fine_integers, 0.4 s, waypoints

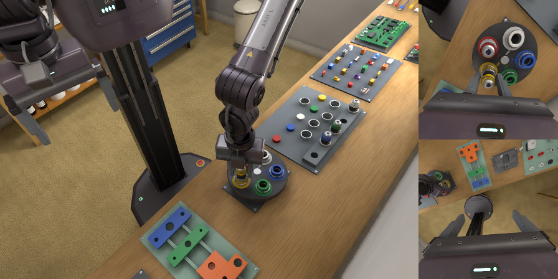R 394 -206 1258, 0 0 -100, 0 -100 0, 110. L 468 68 939, 0 0 -100, 72 69 0, 37. Base. Camera 813 -184 1581, -58 29 -76, 55 83 -10
39402,-20646,125784,-31399,9,16,11000,46808,6757,93880,12325,28847,26,3664,0,0,0

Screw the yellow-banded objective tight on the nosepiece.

39406,-20642,125759,-31409,10,0,11000,46835,6758,93877,-1041,31390,60,3664,-12,11,-1
